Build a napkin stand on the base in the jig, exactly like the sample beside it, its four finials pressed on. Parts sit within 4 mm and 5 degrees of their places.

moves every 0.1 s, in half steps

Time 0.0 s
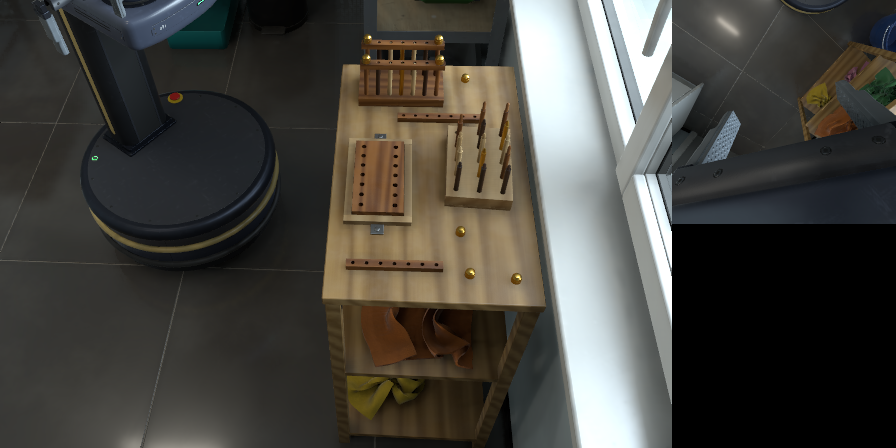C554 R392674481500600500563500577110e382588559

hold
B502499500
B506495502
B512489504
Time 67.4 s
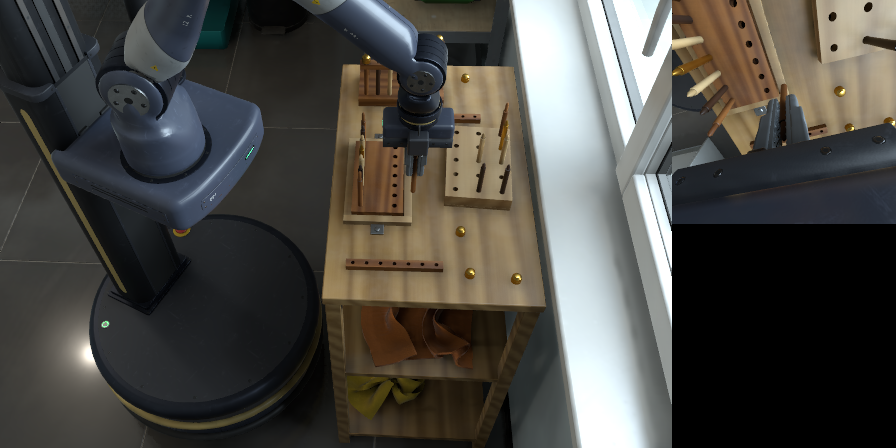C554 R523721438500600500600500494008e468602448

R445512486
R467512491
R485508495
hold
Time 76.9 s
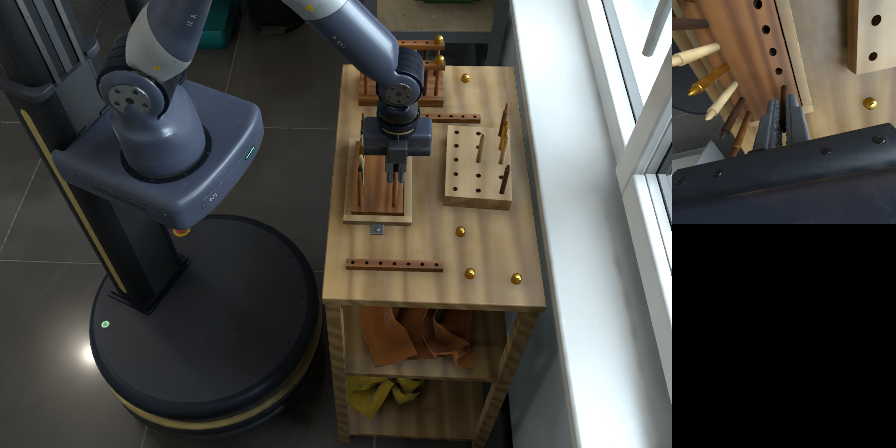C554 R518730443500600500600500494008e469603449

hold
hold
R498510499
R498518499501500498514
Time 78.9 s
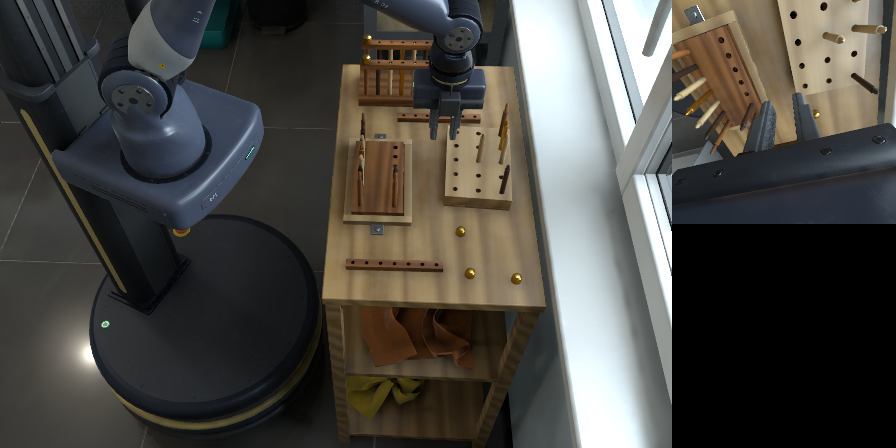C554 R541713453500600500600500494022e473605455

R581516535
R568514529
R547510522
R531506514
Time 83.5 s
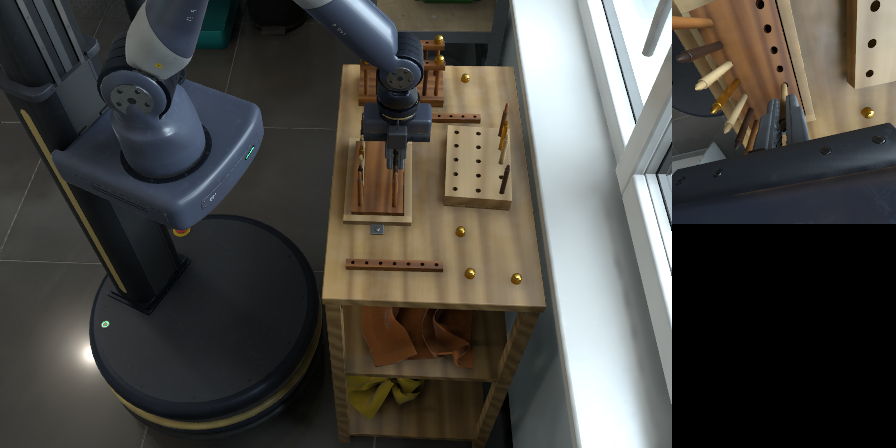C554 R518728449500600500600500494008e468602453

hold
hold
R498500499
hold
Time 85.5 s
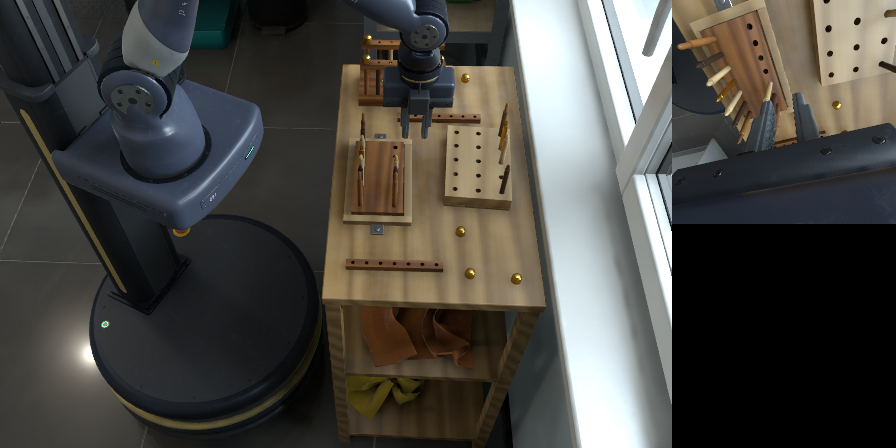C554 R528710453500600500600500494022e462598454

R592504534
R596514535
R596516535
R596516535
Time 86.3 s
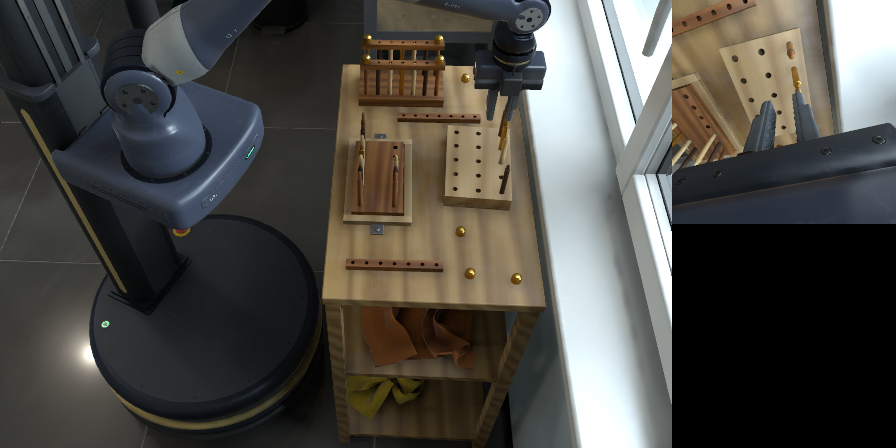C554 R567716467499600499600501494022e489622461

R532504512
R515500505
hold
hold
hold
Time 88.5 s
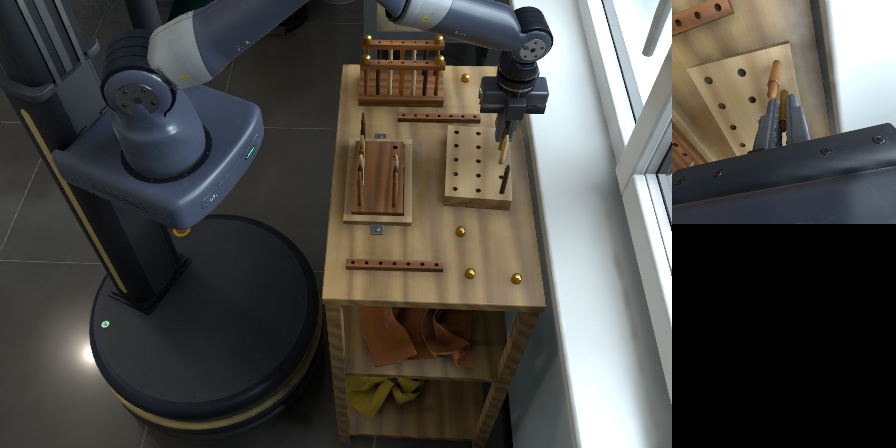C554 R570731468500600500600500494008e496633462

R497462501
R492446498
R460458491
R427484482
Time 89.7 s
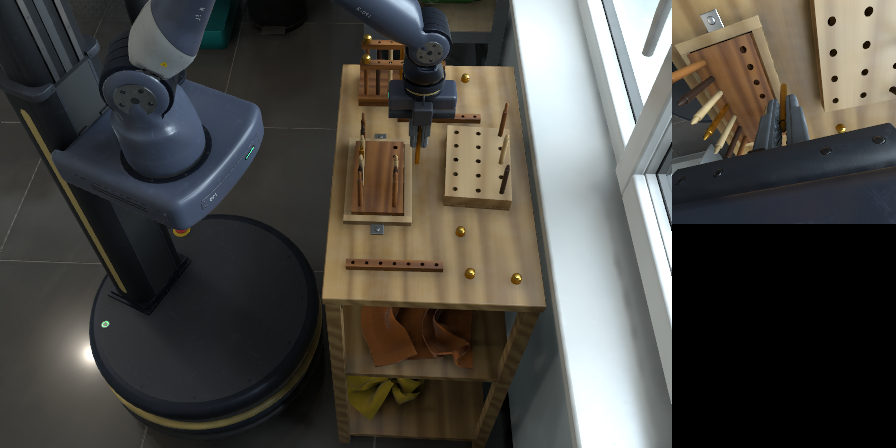C554 R527723457500600500600500494008e470603457

R447498487
R463498490
R480498495
hold
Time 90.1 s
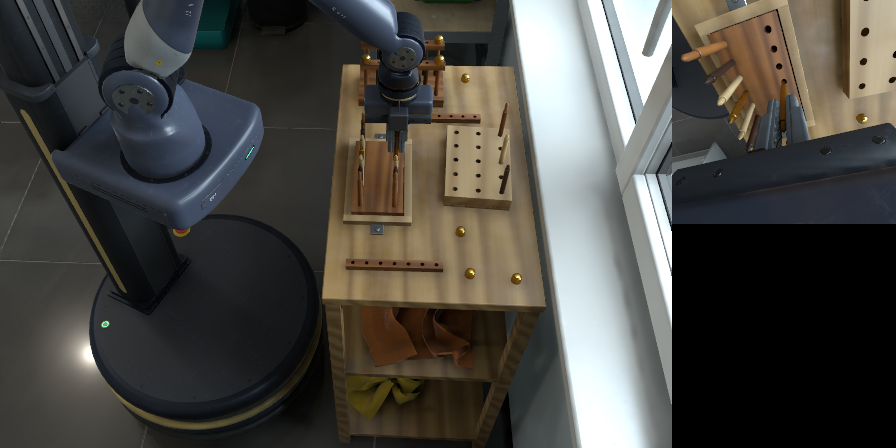C554 R518723455500600500600500494008e465600456

hold
hold
R499516497
R500532496
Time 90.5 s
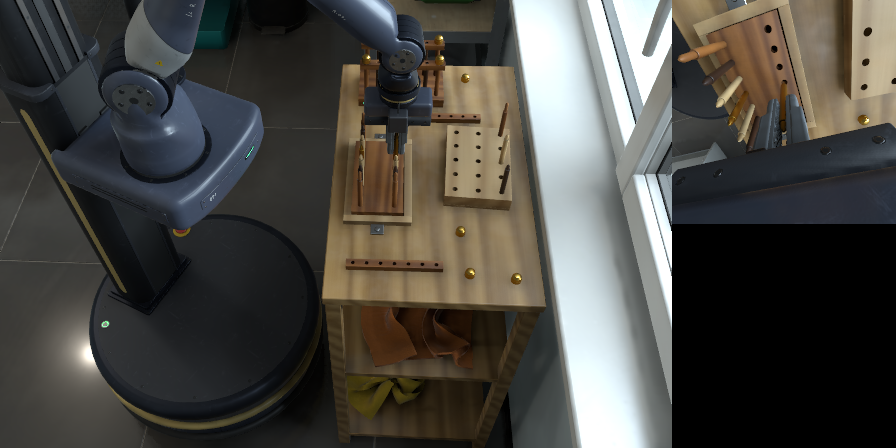C554 R518725455499600500600501494008e466600456

R499532497
R498522499
R498510499
hold
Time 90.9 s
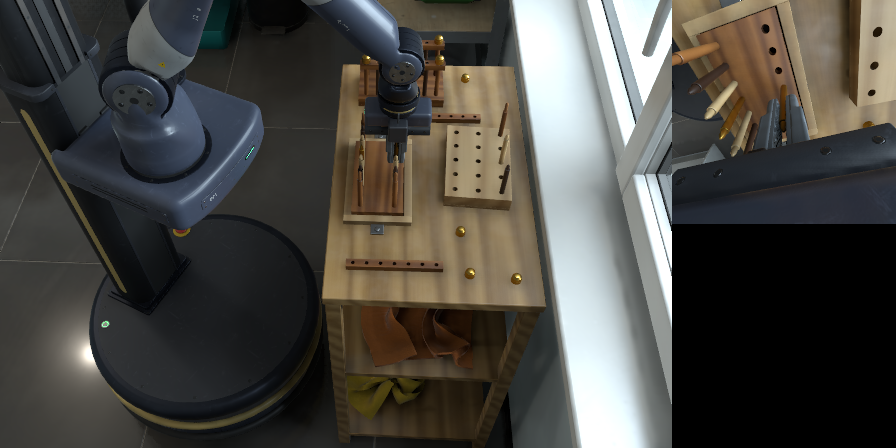C554 R518729455500600500600500494008e470603456

hold
R498510499
R498520499500500500514
R498514499
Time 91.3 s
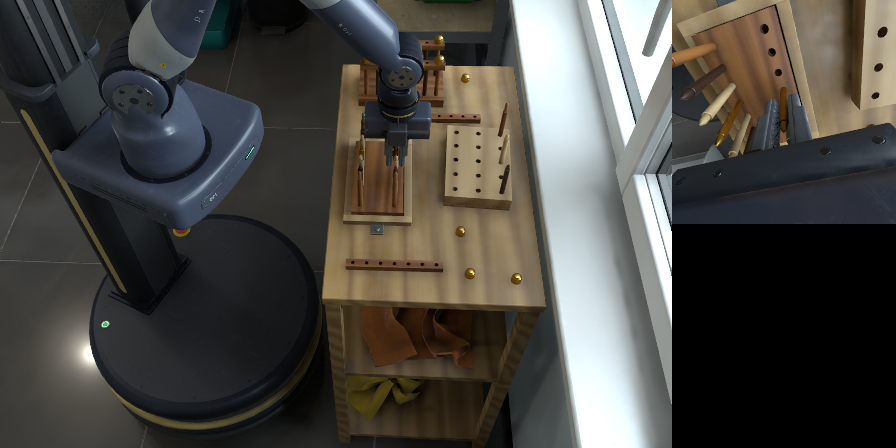C554 R518732455500600499600500494017e471604456

R498504499
hold
R498498499
R498492499
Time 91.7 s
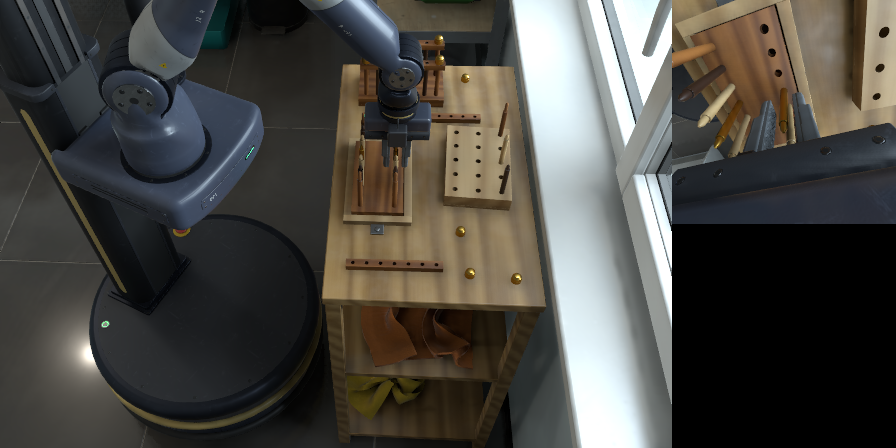C554 R518732455500600499600500494022e472604456

R498484499
R498466499
R500446500
R502428501
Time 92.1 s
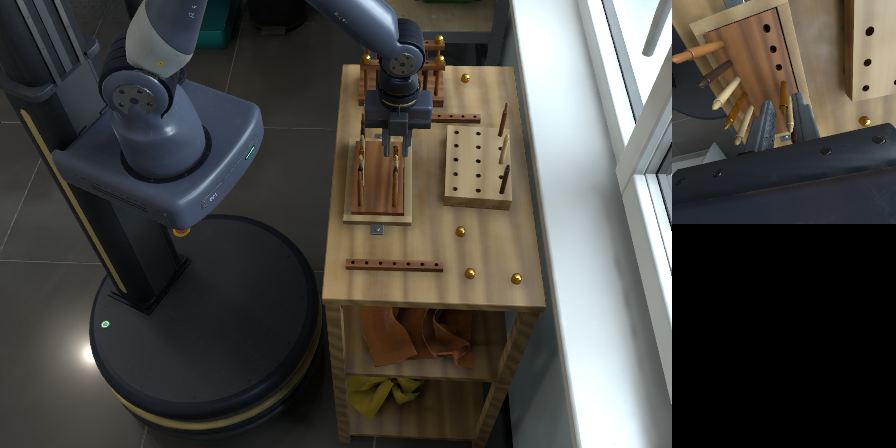C554 R519724455500600499600500494022e467601456

R509420500
R532430502
R560450503
R581478506
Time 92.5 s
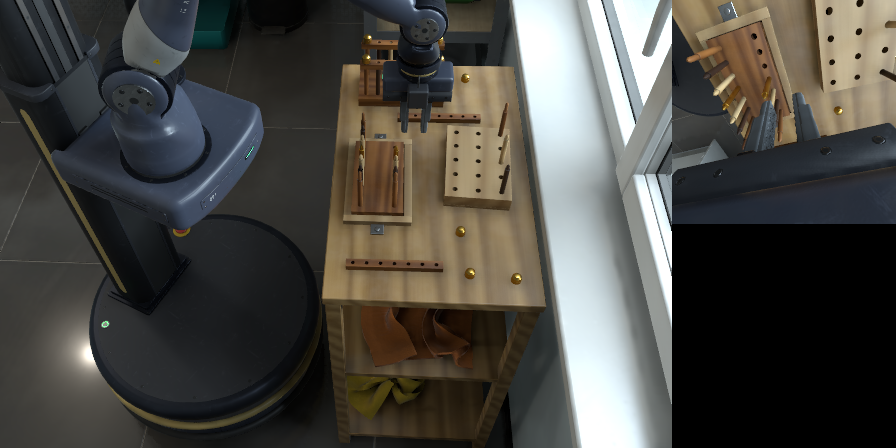C554 R528710456500600499600500494022e462598456

R589502508
R593514508
R594516506501500498500
R594516506
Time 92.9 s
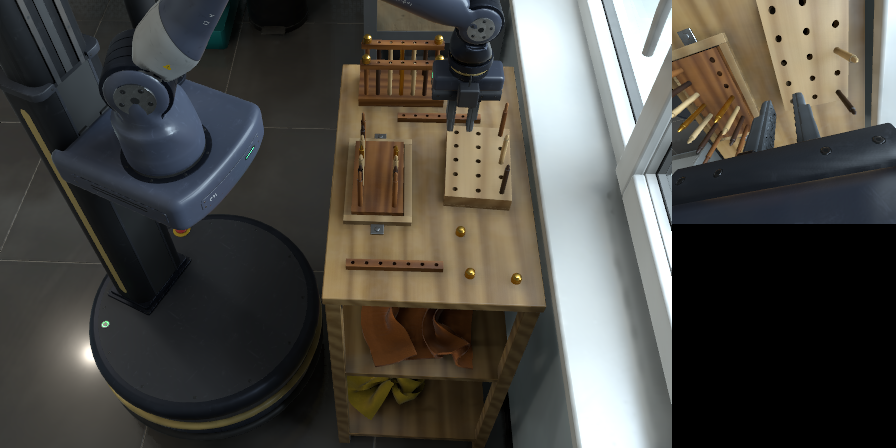C554 R549713457499600500600501494022e476608457

R592516507
R581514506
R568510505
R549506503
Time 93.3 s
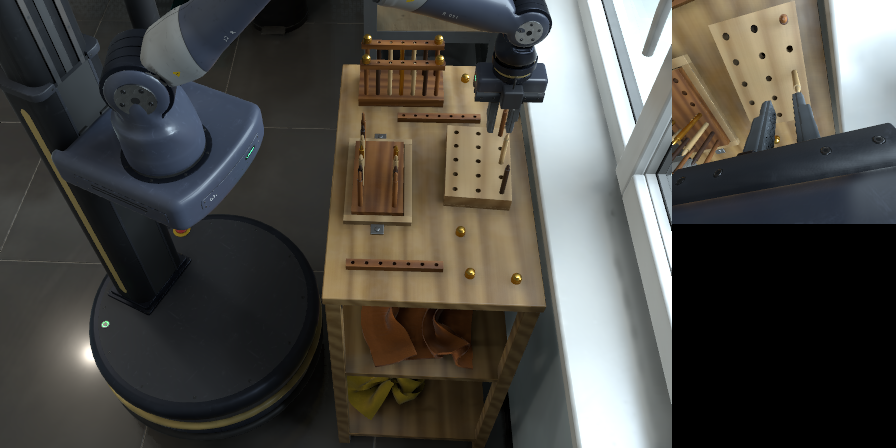C554 R566716459499600500600501494022e488621457

R530504501
R513500500
hold
hold
hold
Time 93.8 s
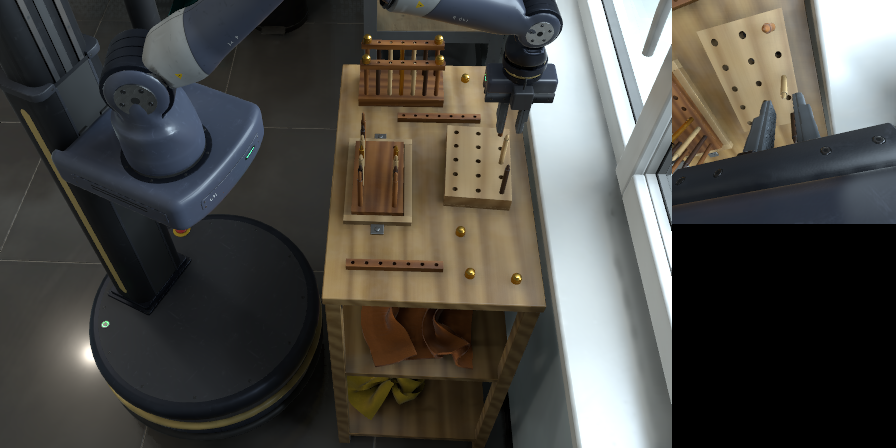C554 R569717459500600500600500494022e491625458

R497520501
R497544501
R497558501
R496554498
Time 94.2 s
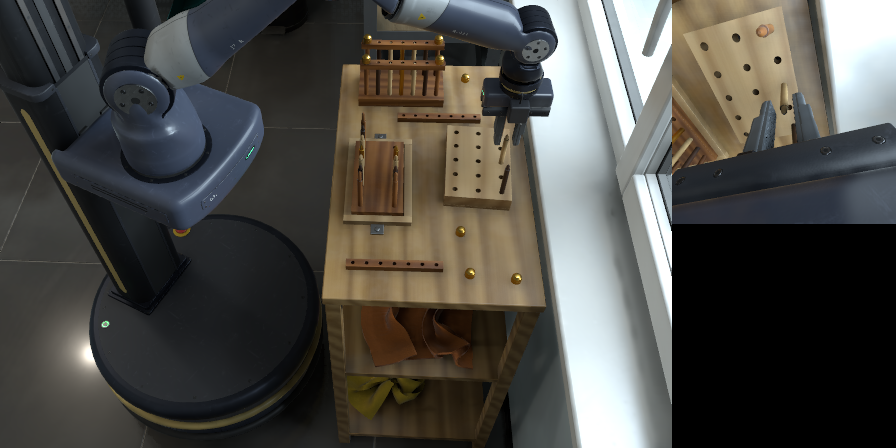C554 R569726459500600500600500494022e493628458

R496542498
R498524499
R498510499
hold
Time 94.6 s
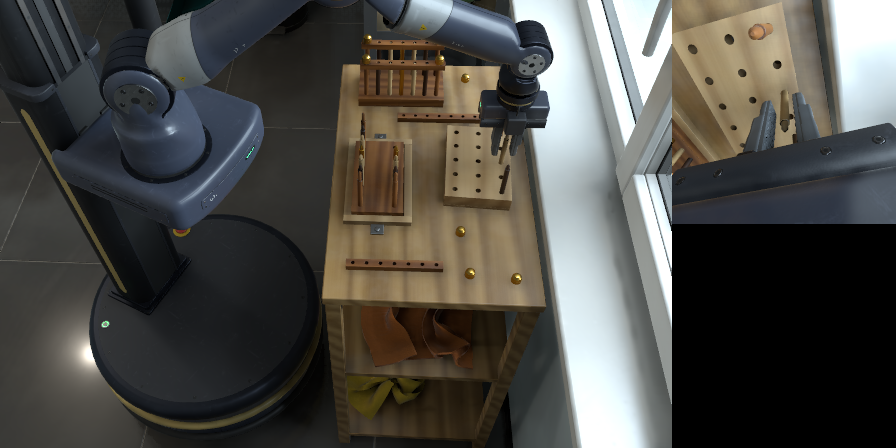C554 R568731459500600500600500494022e495631458

hold
R498498499500500500478
hold
hold
hold
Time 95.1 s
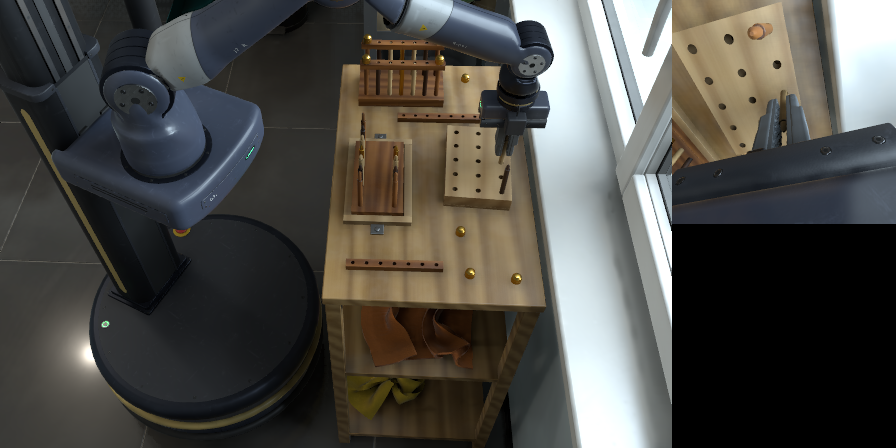C554 R569731459500600500600500494008e495632458

hold
R498494499
R498486499
R497462501
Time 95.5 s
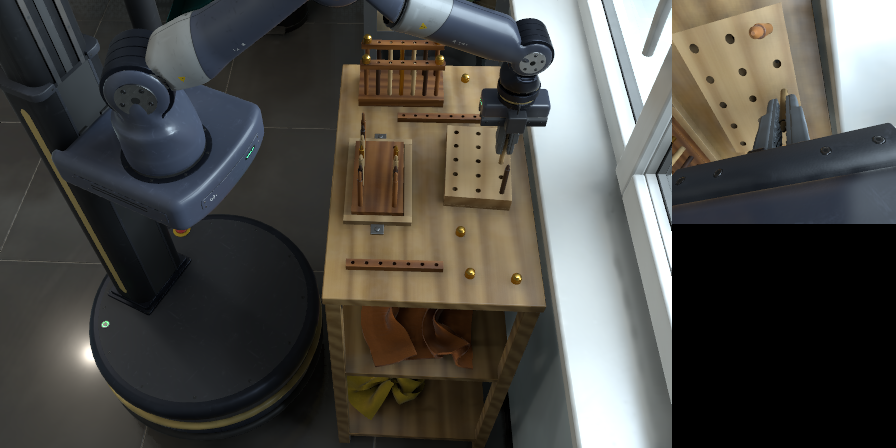C554 R569730459500600500600500494008e495631458

R491444500
R462458500
R428484502
R411496503
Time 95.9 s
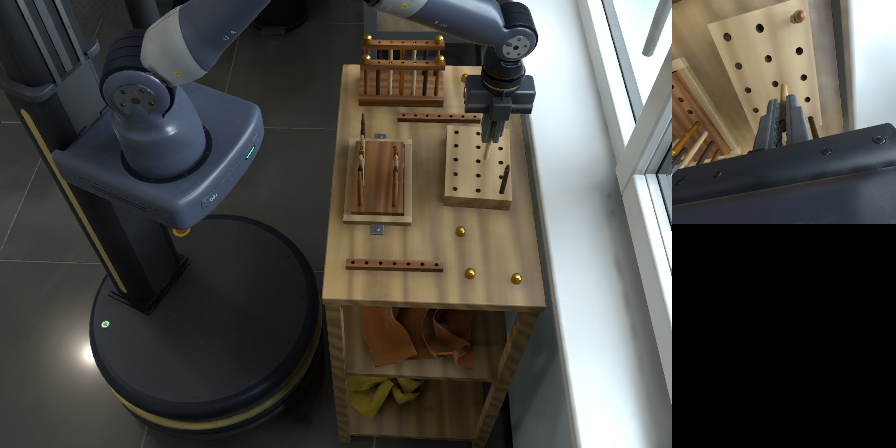C554 R561723459500600500600500494008e489621458

R406498503
R406498503
R406498503
R406498503
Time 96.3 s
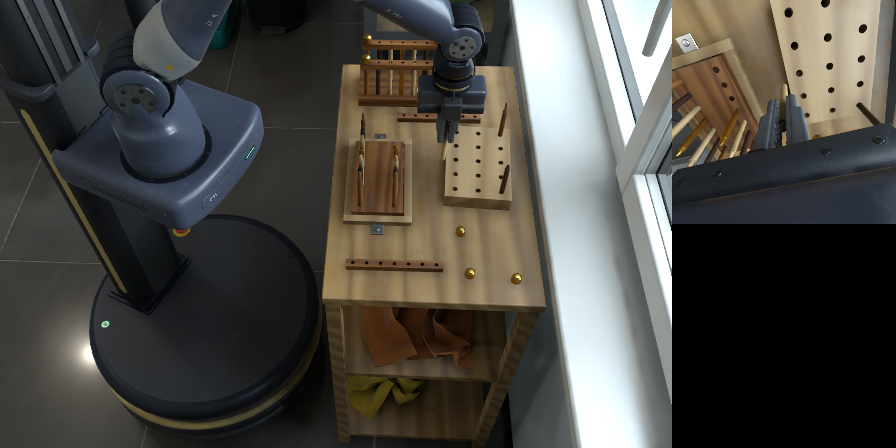C554 R541723460500600500600500494008e478609458

R408498504
R418498502
R428498502
R446498502
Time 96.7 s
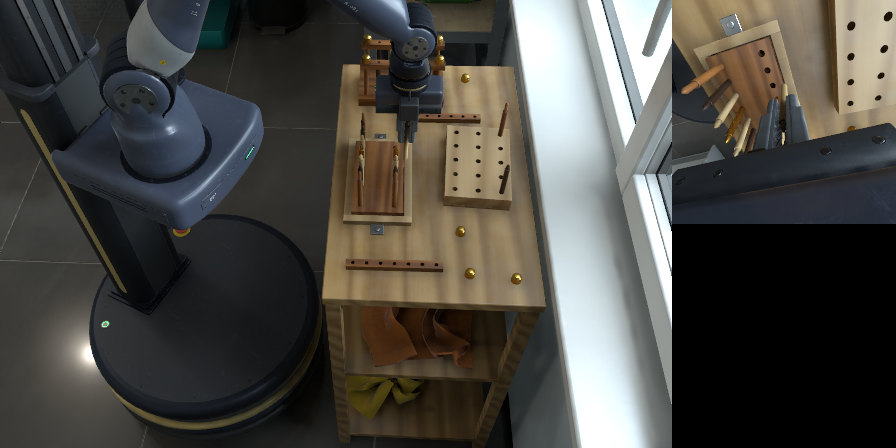C554 R522723461500600500600500494008e468602458

R465498499
R483500499
hold
R498498499
hold
R498500499
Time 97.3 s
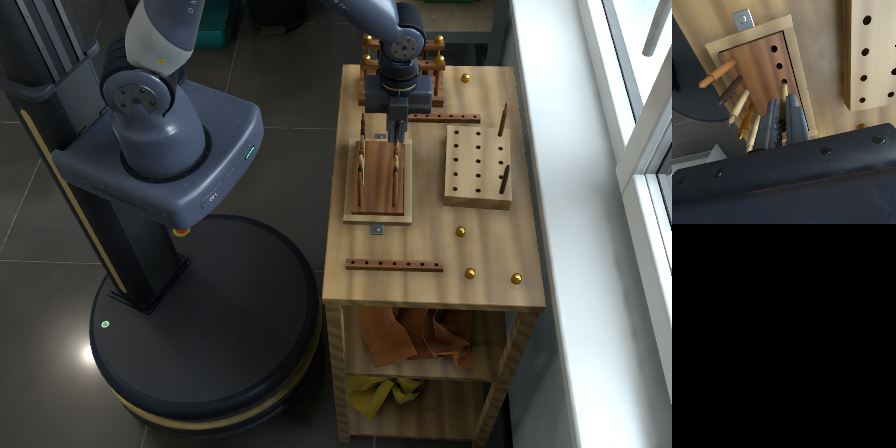C554 R519723461500600500600500494008e465600459

R498516499
R499530497
R499532497
R496522498
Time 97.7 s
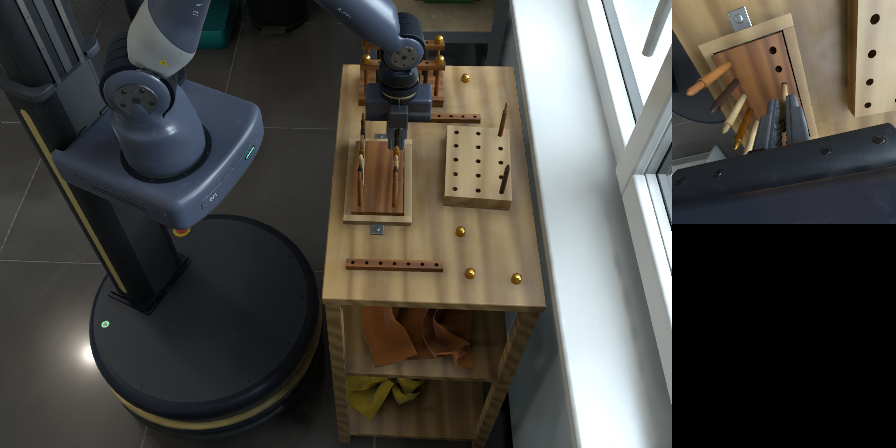C554 R519728461500600500600500494008e469602459

R498510499
R498502499
R498500499
hold
R498500499
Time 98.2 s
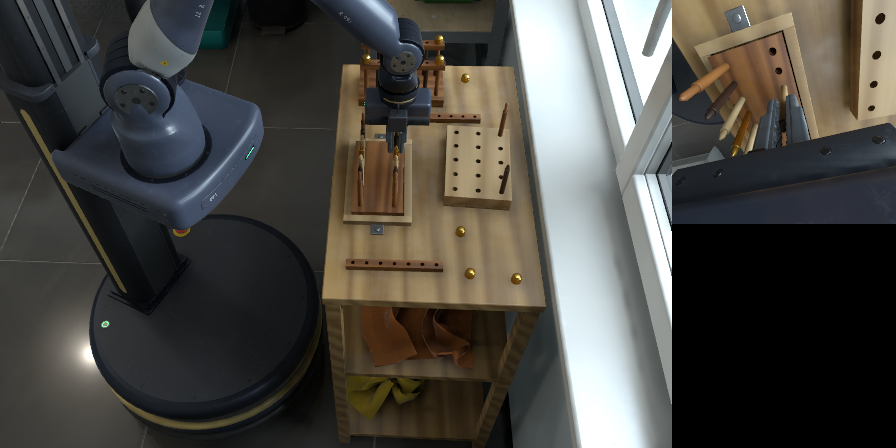C554 R519730461500600500600500494008e470603459

R498510499
R498518499500500500514
R498514499
hold
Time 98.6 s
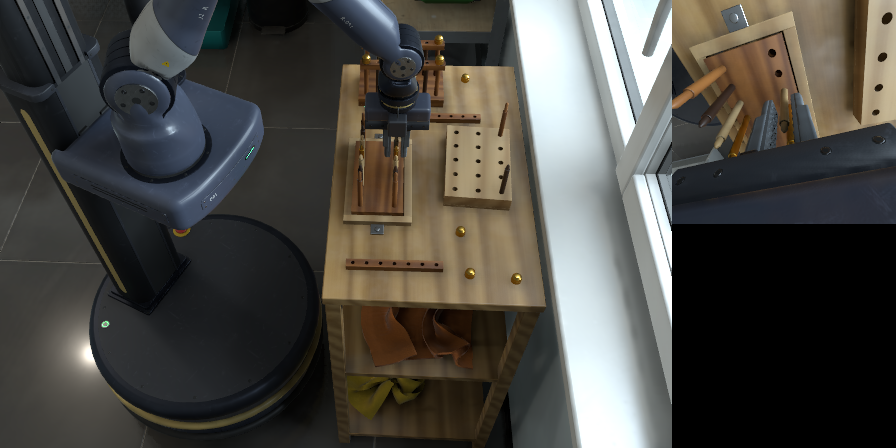C554 R519732461500600500600500494019e472604459

hold
R498496499
R498492499
R498484499
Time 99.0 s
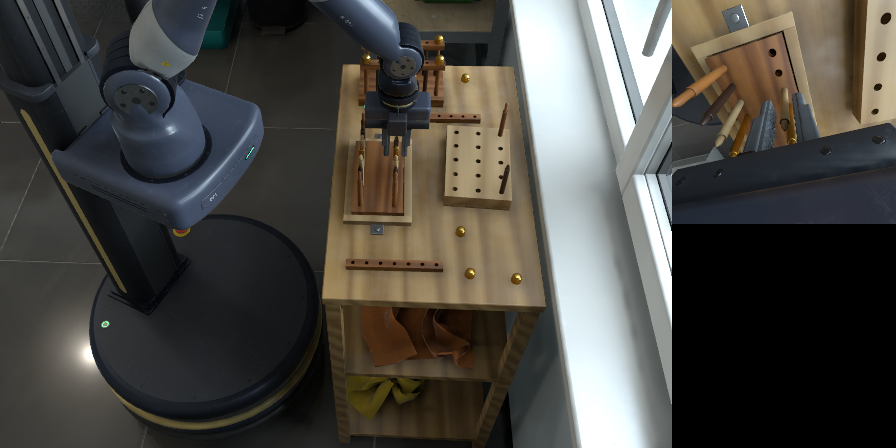C554 R519731461500600500600500494022e471604459

R498466499
R500446500
R501428498
R507422494
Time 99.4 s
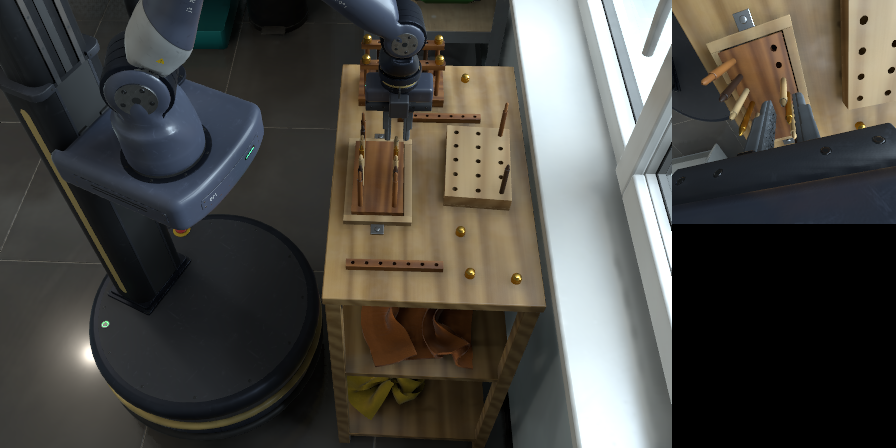C554 R519719461500600500600500494022e464599458

R531430486
R558448474
R577478467
R586502462
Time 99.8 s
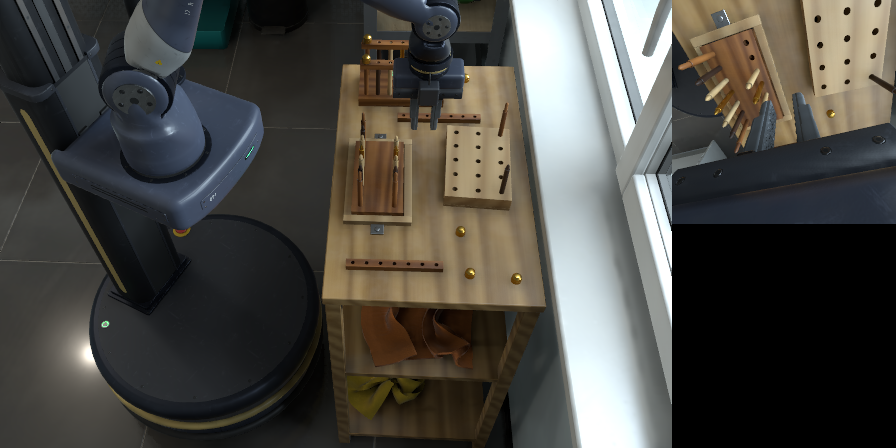C554 R530710456500600500600500494022e465599456

R588514461
R589516459
R588516461
R586514462
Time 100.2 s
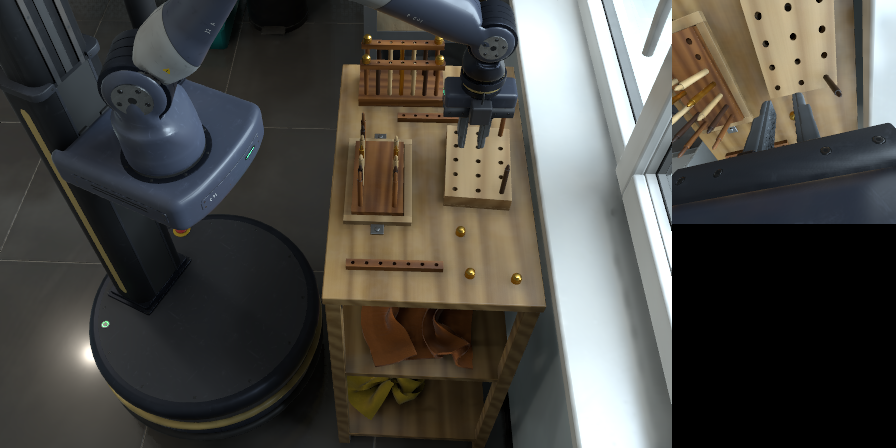C554 R550714448499600500600501494022e479611452

R575512466
R563510472
R545508479
R528504487
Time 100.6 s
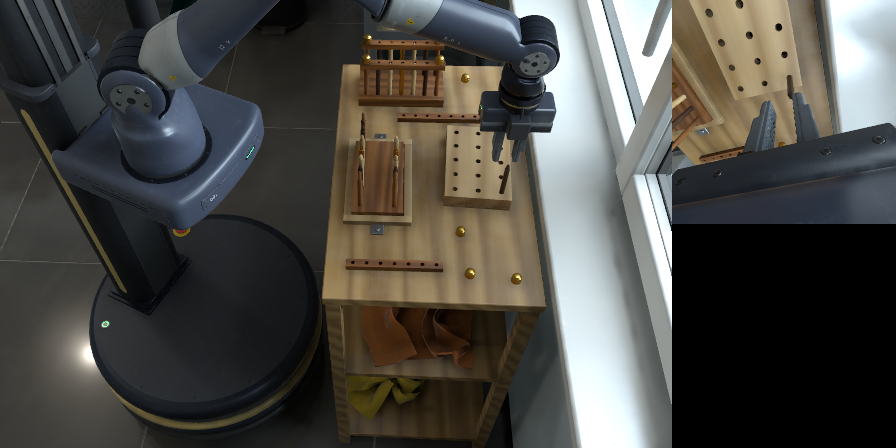C554 R565716442499600500600501494022e489622449

R512500492
hold
hold
hold
hold
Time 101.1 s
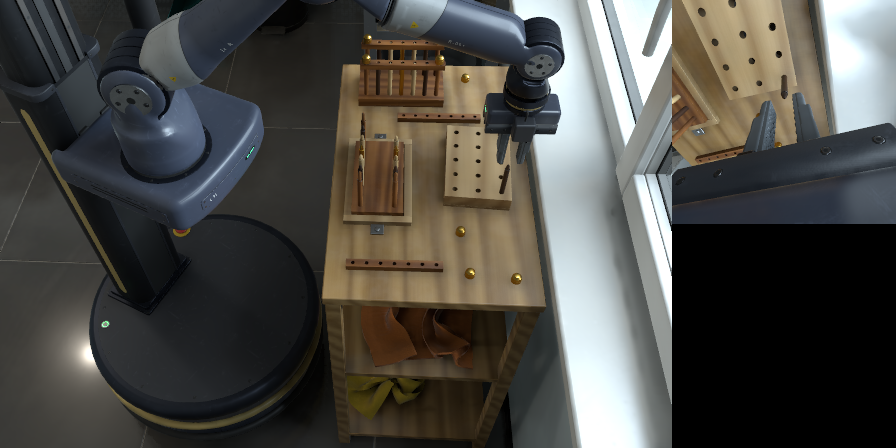C554 R566717441500600500600500494022e490624449

R497520501
R497544501
R497558501
R497556501
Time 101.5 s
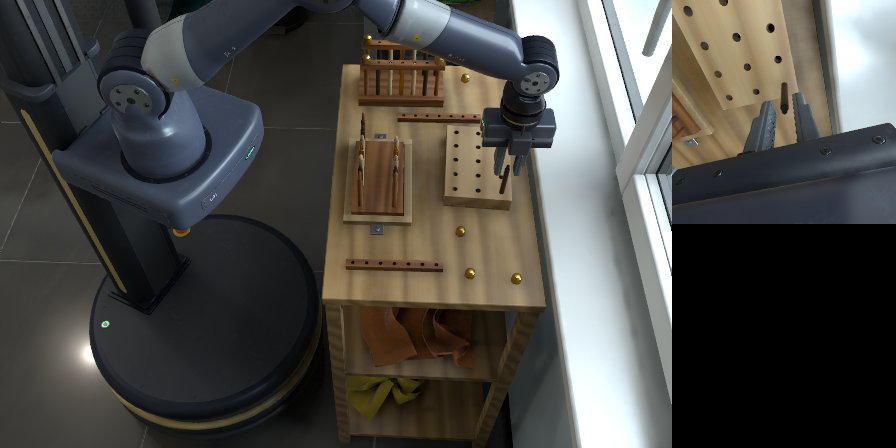C554 R566726441500600500600500494022e492627449

R497542501
R498524499
R498508499
hold
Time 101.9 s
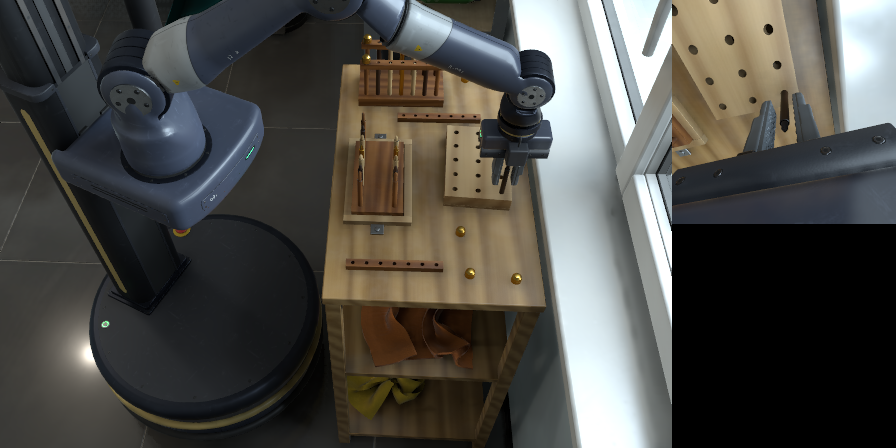C554 R566731441500600500600500494022e494630449

hold
R498498499500500500478
hold
hold
